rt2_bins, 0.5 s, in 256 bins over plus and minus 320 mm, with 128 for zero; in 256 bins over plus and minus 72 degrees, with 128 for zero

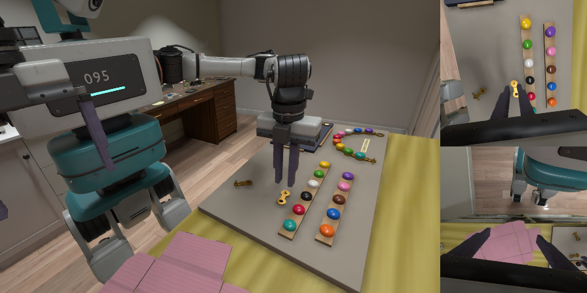R 305 -139 1053, 0 0 -100, 0 100 0, 128. L 452 260 890, 0 0 -100, 98 18 0, 20. Base. Camera 666 -126 1221, -67 58 -47, 69 71 -10

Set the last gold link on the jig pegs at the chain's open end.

0 128 128 128 128 128 128 0 129 125 125 128 128 134 214 128 128 128
